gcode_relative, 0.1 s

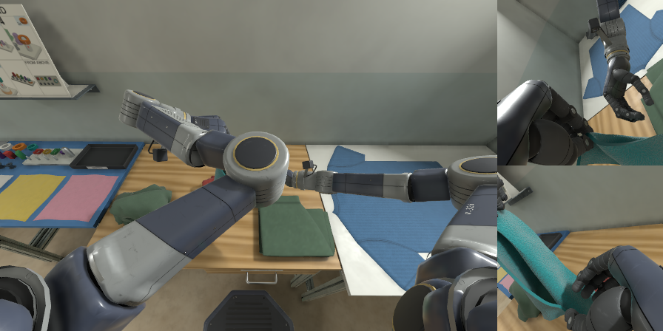R 481 -21 371, -30 88 -36, 95 32 -1, 21, tips 15 30 123, 21 67 125, 4 66 125, -12 67 122, -28 69 109. L 509 76 509, 29 -23 -93, -8 96 -26, 0, tips 16 -40 125, 22 -50 126, 2 -47 125, -13 -47 122, -28 -49 109. Base. Head 0 49. Camera 113 -1 886, 66 0 -75, 0 -100 0

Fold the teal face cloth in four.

T1 G91 G1 X-4.2 Y4.7 Z4.0 A-2.0 B-0.6 C-1.0 S22.8
T1 M100 (thumb) -0.3 -4.8 1.3
T1 M100 (index) 0.0 1.6 1.1
T1 M100 (middle) -0.5 1.3 0.1
